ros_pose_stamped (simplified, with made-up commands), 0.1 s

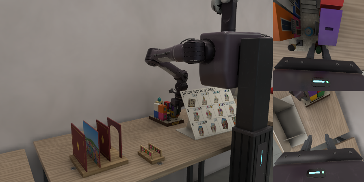R 431 -298 302, 11 29 -95, 94 -35 0, 42. L 450 -22 65, 21 -1 -98, -3 -100 0, 21. Base. Camera -694 1031 532, 83 -52 -19, -54 -84 -2
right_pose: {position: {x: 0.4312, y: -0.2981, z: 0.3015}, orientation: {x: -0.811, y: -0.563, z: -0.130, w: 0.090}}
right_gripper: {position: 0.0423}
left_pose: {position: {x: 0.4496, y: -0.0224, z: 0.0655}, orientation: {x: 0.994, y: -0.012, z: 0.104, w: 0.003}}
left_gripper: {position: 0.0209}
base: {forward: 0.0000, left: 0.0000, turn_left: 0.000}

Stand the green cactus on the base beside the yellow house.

right_pose: {position: {x: 0.4311, y: -0.2982, z: 0.3015}, orientation: {x: -0.811, y: -0.563, z: -0.130, w: 0.089}}
left_pose: {position: {x: 0.4496, y: -0.0223, z: 0.0615}, orientation: {x: 0.994, y: -0.012, z: 0.105, w: 0.003}}
left_gripper: {position: 0.0000}
base: {forward: -0.0002, left: 0.0000, turn_left: 0.000}
